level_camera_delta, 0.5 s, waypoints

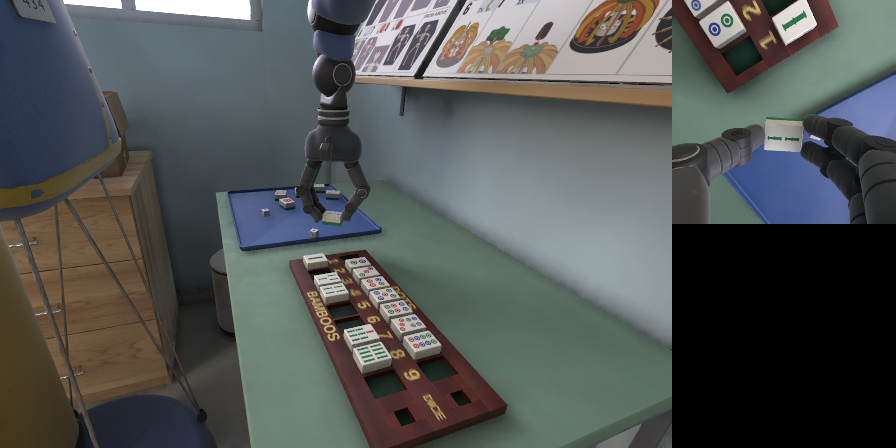R 2 261 667, 2 100 2, -97 2 23, 36, tips 0 -30 176, 15 28 178, -15 28 178. Camera 1141, 1 40 92, 100 -3 0

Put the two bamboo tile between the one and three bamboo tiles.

R486501388498449501485t500506498i500496499m500495499
